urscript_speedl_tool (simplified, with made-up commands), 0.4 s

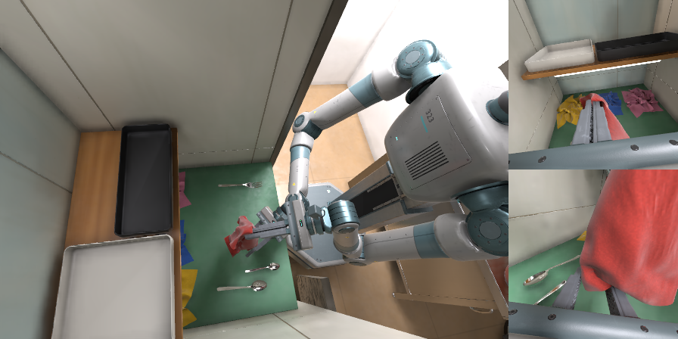R 77 966 104, -70 44 -57, -63 0 78, 43. L 71 720 115, -90 41 -13, -14 0 99, 2. Base. Camera 1850, 11 91 40, 99 -12 0

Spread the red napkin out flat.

right: speedl(in_tool([0.001, -0.001, 0.001, 0.00, 0.00, 0.00]), a=5)
right: rq_move(190)
left: speedl(in_tool([0.000, 0.000, 0.000, 0.00, 0.00, 0.00]), a=5)
left: rq_move(253)
set_base([0.000, 0.000, 0.000])
